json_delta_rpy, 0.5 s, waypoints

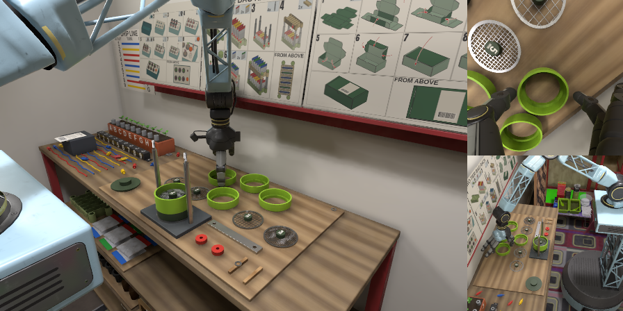R 764 263 826, 7 6 -100, 76 65 9, 111, tips 0 -68 176, 30 125 157, 0 66 178, -30 124 157. Base. Camera 81 -400 1275, 69 62 -38, 66 -75 -2

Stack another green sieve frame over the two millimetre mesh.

{"arm": {"position": {"x": 0.1, "y": 0.5, "z": -5.7}, "rotation": {"roll": 0.0, "pitch": -0.1, "yaw": 0.0}, "grip": 0.54, "thumb": {"thumb_x": 0.0, "thumb_y": 6.3, "thumb_z": 0.0}, "index": {"index_x": 0.0, "index_y": -2.0, "index_z": 2.0}, "middle": {"middle_x": 0.0, "middle_y": -19.0, "middle_z": -0.1}, "ring": {"ring_x": 0.0, "ring_y": -4.0, "ring_z": 3.0}}}
